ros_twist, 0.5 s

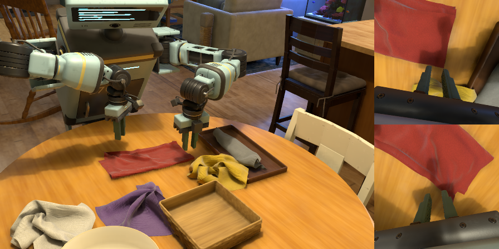R 384 -78 79, 2 0 -100, 69 -73 2, 23. L 530 116 62, -5 0 -100, 0 100 0, 23. Base. Camera 1450 -469 717, -75 47 -47, 51 86 5

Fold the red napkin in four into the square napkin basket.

right_twist: {linear: {x: 0.015, y: 0.129, z: -0.009}, angular: {x: 0.02, y: -0.03, z: -0.62}}
right_gripper: {position: 0.023}
left_twist: {linear: {x: -0.001, y: 0.000, z: -0.007}, angular: {x: 0.00, y: 0.00, z: 0.00}}
left_gripper: {position: 0.023}
cmd_vel: {linear: {x: 0.000, y: 0.000}, angular: {z: 0.000}}
